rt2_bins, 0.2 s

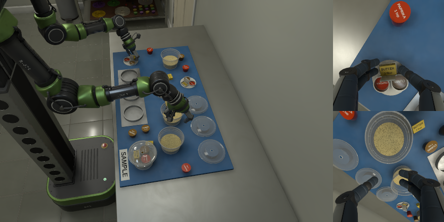R 602 -241 150, 11 13 -99, -85 53 -2, 45, tips 0 -31 145, 12 31 146, -12 31 146. L 448 361 38, 17 21 -96, 48 -87 -11, 42, tips 0 31 145, 12 -27 147, -12 -30 147. Base. Camera 425 -848 985, 12 61 -78, 98 -17 2

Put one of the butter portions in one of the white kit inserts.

0 128 128 128 128 128 128 164 128 128 128 128 128 128 128 128 128 129 129 149 128 128 128 170 128 128 129 128 128 128 128 128 128 128 128 128
